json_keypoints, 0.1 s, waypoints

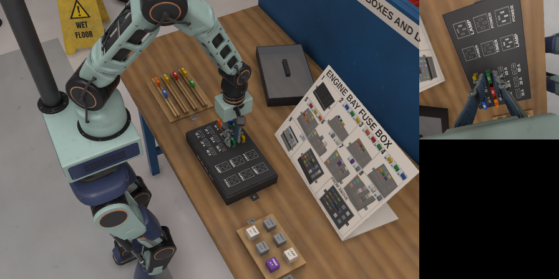R 382 -120 78, 1 0 -100, -100 -1 -1, 22. Base. Camera -72 -873 1156, 28 56 -78, 89 -45 -1
{"arm": {"points": [381.0, -119.3, 198.4, 403.0, -119.5, 78.6, 361.0, -119.9, 78.2]}, "base": [0.0, 0.0, 0.000]}

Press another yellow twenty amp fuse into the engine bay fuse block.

{"arm": {"points": [382.2, -119.6, 204.4, 403.5, -119.8, 84.4, 361.4, -120.1, 84.3]}, "base": [0.2, 0.2, 0.000]}
